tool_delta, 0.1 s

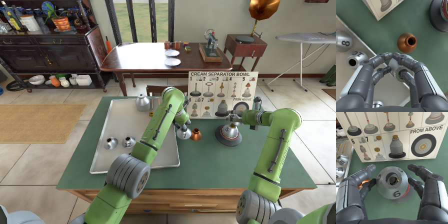R 357 528 480, -16 70 70, 98 17 5, 70, tips 19 -43 147, 18 43 147, -18 45 146, -18 -45 146. L 75 591 472, 23 95 21, 76 -4 -64, 0, tips 18 7 146, 18 -6 146, -18 -8 145, -18 9 145. Base. Camera 693, 0 72 70, 100 0 0

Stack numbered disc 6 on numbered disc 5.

R483504516499500500500t500500500i500500500m500484499r500516499 L544529512503499502500t500497498i500503499m500501500r500498499 B500500500
